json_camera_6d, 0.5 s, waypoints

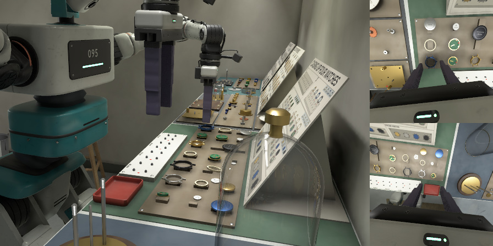R -47 -35 659, -3 96 27, -26 25 -93, 60. L 71 -22 1141, -4 96 26, -11 26 -96, 58. Base. Camera 332, 4 -96 -27
{"right": {"position": [-0.047, -0.035, 0.659], "rotation": [0.966, 0.102, -0.238, -0.257, 0.254, -0.932], "gripper": 0.060}, "left": {"position": [0.071, -0.022, 1.141], "rotation": [0.993, 0.072, -0.097, -0.112, 0.258, -0.960], "gripper": 0.058}, "base": [0.000, 0.000, 0.000]}

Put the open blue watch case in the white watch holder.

{"right": {"position": [-0.091, 0.025, 0.602], "rotation": [0.973, 0.096, -0.212, -0.230, 0.256, -0.939], "gripper": 0.060}, "left": {"position": [0.071, -0.022, 1.141], "rotation": [0.993, 0.071, -0.098, -0.114, 0.258, -0.959], "gripper": 0.058}, "base": [0.000, 0.000, 0.000]}
